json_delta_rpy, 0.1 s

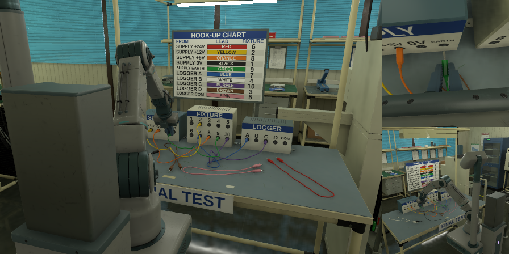R 723 136 60, 50 -1 -87, -3 -100 0, 10. Base. Camera -499 -311 466, 93 26 -28, 27 -96 0

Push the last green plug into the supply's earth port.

{"arm": {"position": {"x": 3.7, "y": -0.5, "z": -0.2}, "rotation": {"roll": 0.0, "pitch": 0.0, "yaw": -0.1}, "grip": 0.00}}
